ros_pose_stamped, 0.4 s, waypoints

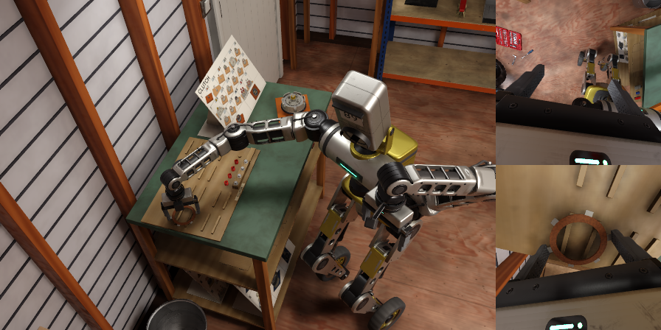R 558 -421 34, -1 0 -100, -90 44 1, 107. L 284 288 466, 0 0 -100, 0 -100 0, 110. Base. Camera 885 693 1527, -33 -58 -75, -80 59 -10
right_pose: {position: {x: 0.5584, y: -0.4206, z: 0.0343}, orientation: {x: 0.531, y: -0.848, z: -0.005, w: 0.003}}
right_gripper: {position: 0.1067}
left_pose: {position: {x: 0.2835, y: 0.2876, z: 0.4659}, orientation: {x: -1.000, y: 0.000, z: 0.000, w: 0.001}}
left_gripper: {position: 0.1100}
base: {forward: 0.0000, left: 0.0000, turn_left: 0.000}

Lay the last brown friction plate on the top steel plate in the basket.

right_pose: {position: {x: 0.5076, y: -0.4384, z: 0.0811}, orientation: {x: 0.514, y: -0.858, z: -0.003, w: 0.003}}
right_gripper: {position: 0.1058}
left_pose: {position: {x: 0.2832, y: 0.2877, z: 0.4659}, orientation: {x: -1.000, y: 0.000, z: 0.000, w: 0.001}}
